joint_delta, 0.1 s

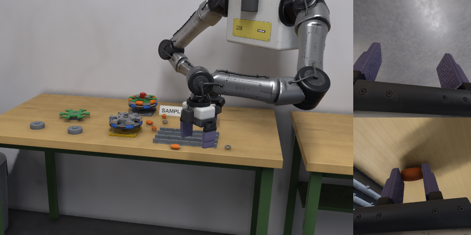R joints 19 53 -103 127 9 -73 -18, 93 -214 28, 0 0 -100, -92 -39 0, 33. L joints 44 37 -46 86 54 -98 32, 563 289 210, 0 0 -100, 0 100 0, 94. Torso joints 530. Base. Camera 1281 1199 645, -55 -78 -31, -82 57 2

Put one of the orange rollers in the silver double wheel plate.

R525521512534532487485489 B500500500
